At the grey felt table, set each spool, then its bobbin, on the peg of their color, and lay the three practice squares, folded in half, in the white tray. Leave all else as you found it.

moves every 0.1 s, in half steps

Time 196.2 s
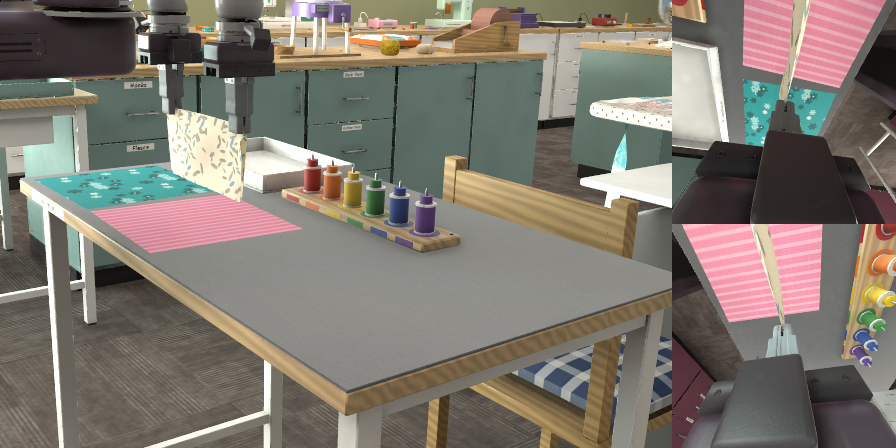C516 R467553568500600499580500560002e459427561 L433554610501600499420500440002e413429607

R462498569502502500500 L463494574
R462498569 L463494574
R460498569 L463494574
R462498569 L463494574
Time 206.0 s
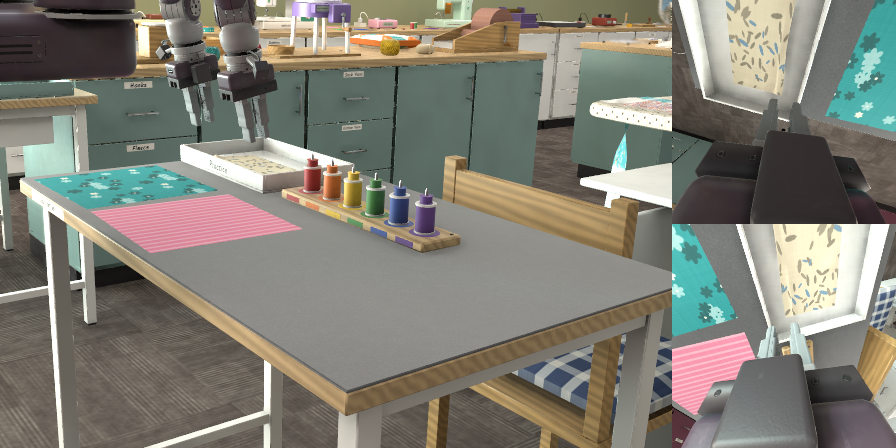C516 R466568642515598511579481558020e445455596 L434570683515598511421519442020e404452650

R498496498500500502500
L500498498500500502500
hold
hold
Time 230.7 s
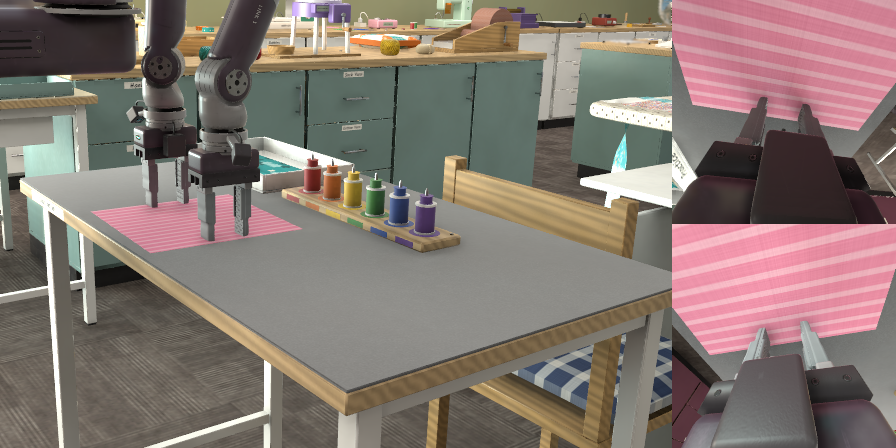C516 R462591558500600500582500557046e478468572 L431592602500600500418500443046e427464602

R498500500
hold
L498502500
hold
L498500500
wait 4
R498502500
R498504500
hold
hold
hold
R498504500500500500490 L500500500500500500460
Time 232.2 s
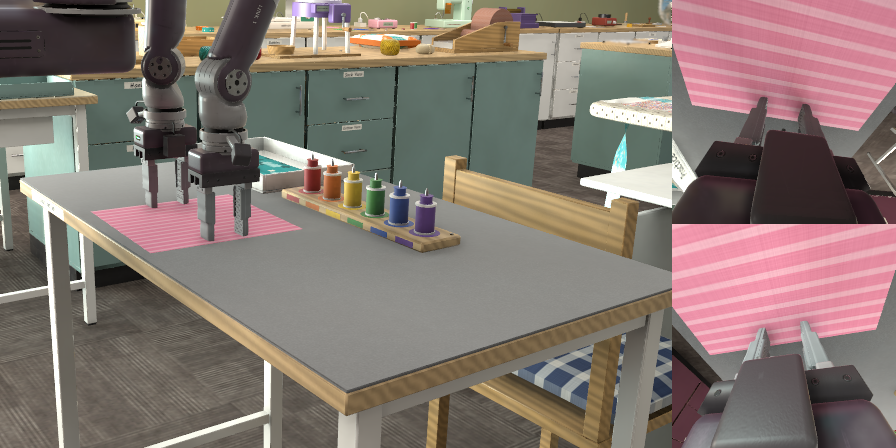C516 R462591558500600500582500557046e478468572 L431592602500600500418500443046e427464602

R498502500500500500490 L500500500500500500490
R500502500500500500490 L498500500500500498460
R498500500500500500490 L498500500500500498460
R498500500500500500490 L498500500500500500460
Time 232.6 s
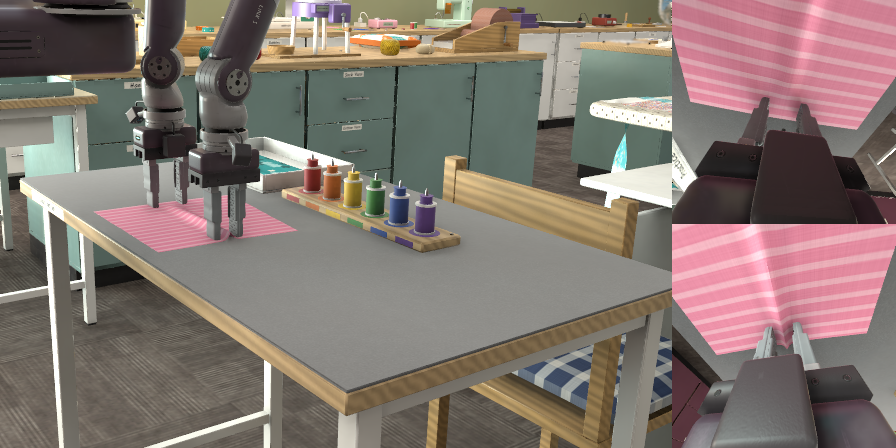C516 R462591558500600500582500557026e478468572 L431592602500600500418500443036e427464602

R498500500500500500490 L500500500500500500464
R500502500500500500492
R498502500500500500492
R498500500500500500495
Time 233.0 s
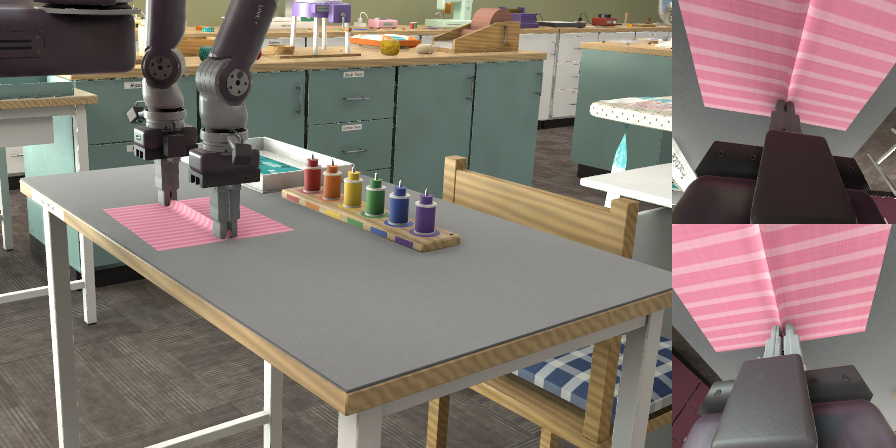C516 R462591558500600500582500557007e478468572 L431592602500600500418500443002e427464602

hold
hold
L498502500
hold
L498500500
R498502500
hold
R498500500
L498502500
hold
L498500500
hold
hold
hold
R498502500
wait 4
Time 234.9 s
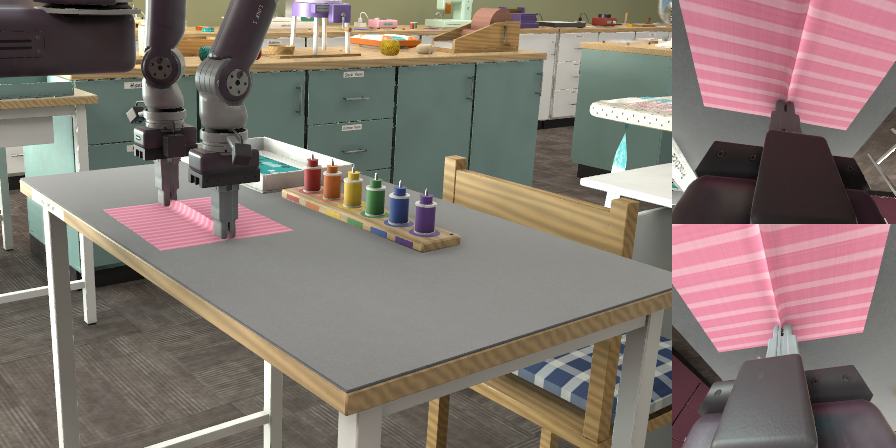C516 R462591558500600500582500557002e478468572 L431592602500600500418500443002e427464602

hold
R498492500 L498490500
R498480500 L498476500
R498460500 L498458498
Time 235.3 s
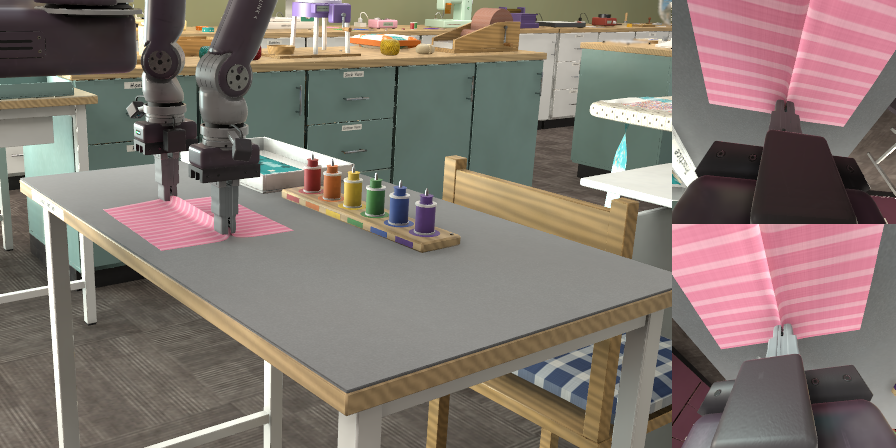C516 R462590558500600500582500557002e478466572 L431589602500600500418500443002e426462602

R498446500 L496446499
R498438500 L496438499
R498434500 L498434500
R498432500 L496432499
